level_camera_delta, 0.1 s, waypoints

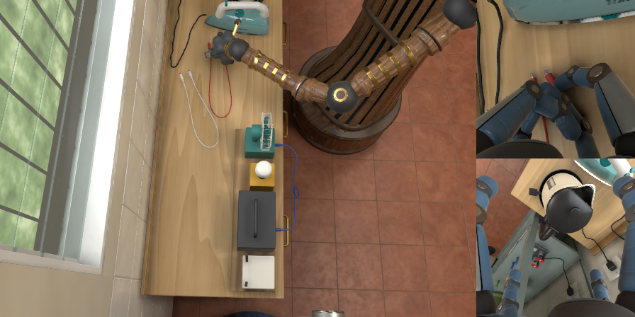R 83 1215 1318, -4 100 -3, -99 -4 13, 195, tips 0 -110 179, 109 0 179, 0 109 179, -109 0 179. L -70 1553 1001, -31 78 55, 87 0 49, 5, tips 0 12 167, -25 0 111, 0 -13 160, 17 0 143. Base. Camera 1560, 1 95 31, 100 -1 0

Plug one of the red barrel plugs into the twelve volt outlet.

R500500500 L500506501499500500495t500494497i500500502m500512491r507500491 B500500499
